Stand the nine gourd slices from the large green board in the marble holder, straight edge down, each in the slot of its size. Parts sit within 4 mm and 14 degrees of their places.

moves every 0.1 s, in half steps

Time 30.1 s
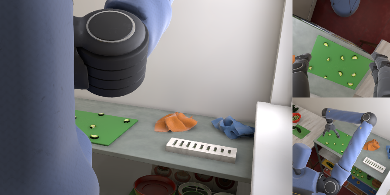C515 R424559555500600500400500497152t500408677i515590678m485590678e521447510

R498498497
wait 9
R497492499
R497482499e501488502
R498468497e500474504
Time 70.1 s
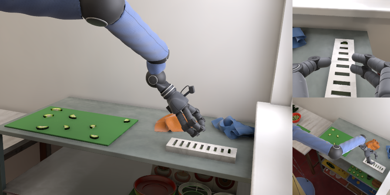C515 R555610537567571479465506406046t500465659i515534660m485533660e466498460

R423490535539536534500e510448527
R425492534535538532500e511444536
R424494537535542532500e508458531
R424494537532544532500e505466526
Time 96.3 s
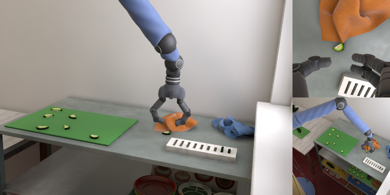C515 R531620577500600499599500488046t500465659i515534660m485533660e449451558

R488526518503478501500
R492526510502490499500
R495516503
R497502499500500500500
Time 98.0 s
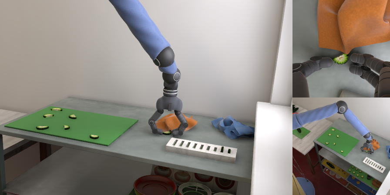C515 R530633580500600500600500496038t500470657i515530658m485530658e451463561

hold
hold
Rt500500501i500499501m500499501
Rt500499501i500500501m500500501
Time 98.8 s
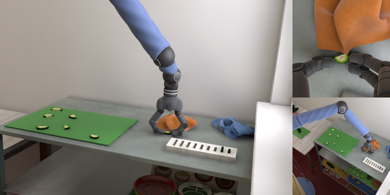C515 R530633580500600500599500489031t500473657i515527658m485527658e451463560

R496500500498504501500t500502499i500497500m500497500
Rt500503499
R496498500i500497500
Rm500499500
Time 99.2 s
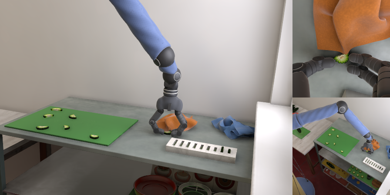C515 R530633580500600499599500489029t500474657i515527658m485525658e451463560

Rm500498500
Rt500503499i500496500
Rt500503500
hold
Rt500502500
Ri500497500m500500501
hold
R497498499
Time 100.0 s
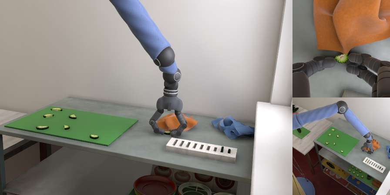C515 R530633580500600500599500489026t500476658i515526659m485523659e451463560

R497494499
R496492498
R491492489t500501500i500498500
R482492476
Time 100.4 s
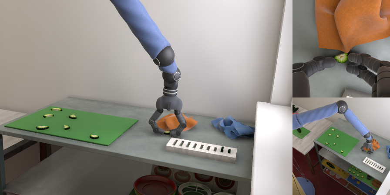C515 R529632579500600500599500489026t500475658i515525659m485523659e451462560

R470494465e503496491
R460494459
R448496460
R445496462
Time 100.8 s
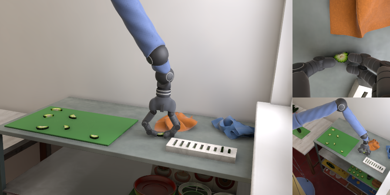C515 R520632570500600500599500489026t500475658i515525659m485523659e450456559

R442498469
R442496473
R446498475
R454498477
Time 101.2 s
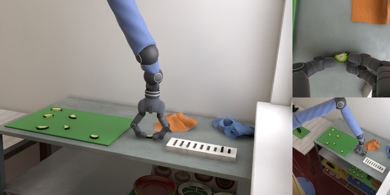C515 R509632565500600500599500489026t500475658i515525659m485523659e448450559

R466498481
R475500487
R486502493
R495504496
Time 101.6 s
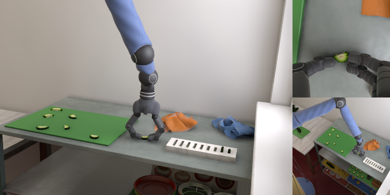C515 R505632563500600500599500489026t500475658i515525659m485523659e447448559

R499502498
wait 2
Ri500499500
Rt500499500i500499500
Rt500498500i500502500m500502500
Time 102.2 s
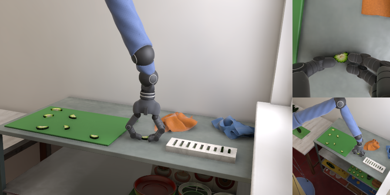C515 R505633563500600500599500489026t500475658i515525659m485523659e448449559

Rt500497500i500503500m500503500
Rm500503500
Rt500498500
Ri500502500m500502500
hold
Rt500497500i500505500m500504500
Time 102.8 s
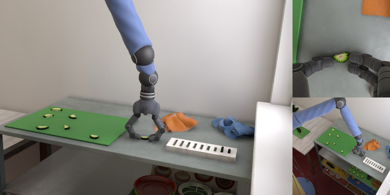C515 R505633563500600500599500489032t500472658i515528659m485526659e448449559

R499496498i500505501m500504500
R499490498t500494501i500509502m500508501
R499480498i500508502m500506501
R499474498502504499500i500502501m500503501
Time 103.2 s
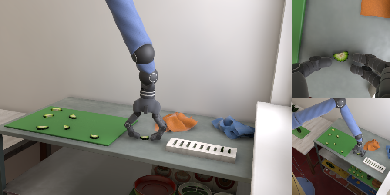C515 R505630563500600500599500489046t500466659i515536661m485534660e447447559

R500470500502512499500t500498500i500498500
R502472499500528500500
R503478501498548501500e511496476
R503486501500566500500
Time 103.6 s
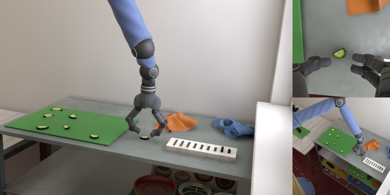C515 R506626563500600500593500463046t500465659i515534660m485534660e447443556

R503488501500576500500
R503490498500580500500
R503490501500580500500
R501492502500580500500e519510466
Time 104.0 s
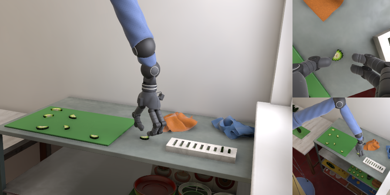C515 R507624563500600501557501418046t500465659i515534660m485534660e449440549

R501492502497580499500e519512464
R503492501497582499500e519514466
R503494501500582500500
R503496501500580500500
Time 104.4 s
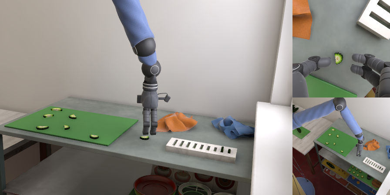C515 R508624563500600500499500400046t500465659i515534660m485534660e453440540

R502498499500574500500
R501498502499564498500
R501498502499554498500
R500500500500542500500
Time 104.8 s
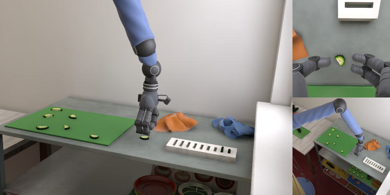C515 R508624564500600500456500410046t500465659i515534660m485534660e455441534

R500502500500528500500
R500504500500516500500
hold
R497498499
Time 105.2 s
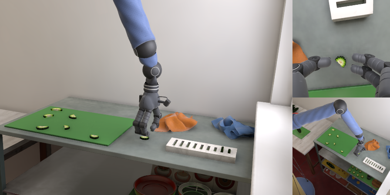C515 R509625563500600500447500415046t500465659i515534660m485534660e456442533

hold
hold
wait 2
R496496500
hold
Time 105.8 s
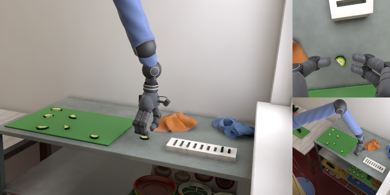C515 R508625564500600500447500415046t500465659i515534660m485534660e456442533

hold
hold
R498512501500502500500t500503500i500495500m500495500e509530506
R496526500500504500500e512542511
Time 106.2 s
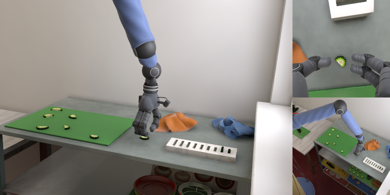C515 R508627564500600500446500416043t500466659i515532660m485531660e456443533

R496532500500504500500t500504500i500495500e513546516
R497526499i500499499m500500499e510538515
R496520500500502500500t500504499i500498499m500498499
R496512500t500500499m500499500
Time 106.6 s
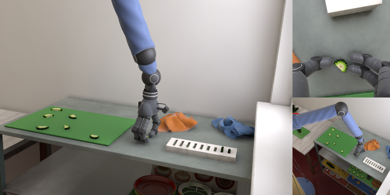C515 R508633564500600500445500417036t500470658i515528659m485529659e458448534

Rt500501499i500498499m500498500
Rt500502500i500496500m500497500
Rt500504499m500497499
Rm500497500
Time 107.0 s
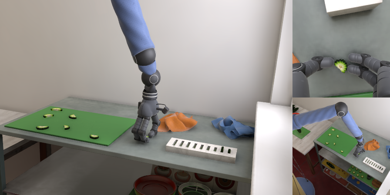C515 R508633564500600500445500417030t500473657i515525659m485526659e458448534

R499500498t500501500i500500501m500499500
R499502498t500499501m500500501
R499504498t500498501m500501501
hold
hold
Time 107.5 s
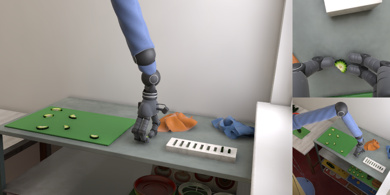C515 R508633564500600500445500417030t500473657i515525659m485525659e458449534

R498502501499500498500t500500501i500499501m500499501
R497500502499502498500t500502500i500498500m500498500
Rt500504500i500497500m500497500
Ri500497500
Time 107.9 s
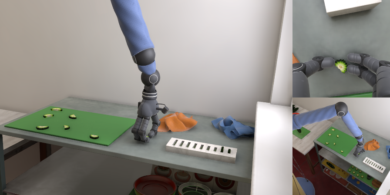C515 R508633564500600500444500417027t500474657i515523659m485525659e458448535

Rm500496500
R496498498i500498500
Rt500503499i500498500m500495499
Rt500504499i500498500
Ri500498500
Rt500504499m500495499
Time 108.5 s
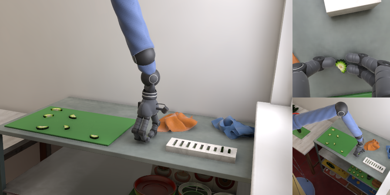C515 R508633564500600500444500417023t500475658i515519659m485524659e458448534

hold
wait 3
Rm500497500
R497496499
R497490499t500502500
